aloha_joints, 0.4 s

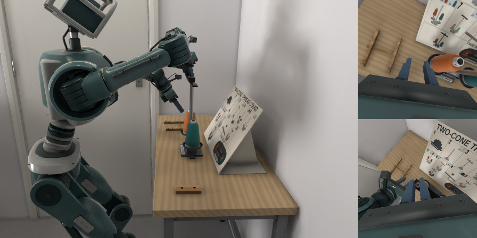R joints 112 4 -91 85 89 -66 -136, 489 142 338, 43 38 -82, 66 -75 -1, 12. L joints 64 60 -70 127 -132 80 65, 470 228 154, 56 0 -83, 0 -100 0, 32. Torso joints 354. Base. Camera 125 -1149 594, 22 92 -33, 97 -23 1
[1.124, 1.052, -1.226, 2.217, -2.306, 1.400, 1.141, 0.29, 1.959, 0.070, -1.589, 1.478, 1.553, -1.151, -2.373, 0.11, 0.354, 0.000, 0.000, 0.000]

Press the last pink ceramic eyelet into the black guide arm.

[1.128, 1.050, -1.224, 2.214, -2.302, 1.402, 1.139, 0.29, 1.954, 0.060, -1.588, 1.455, 1.574, -1.184, -2.391, 0.00, 0.353, 0.000, 0.000, 0.000]
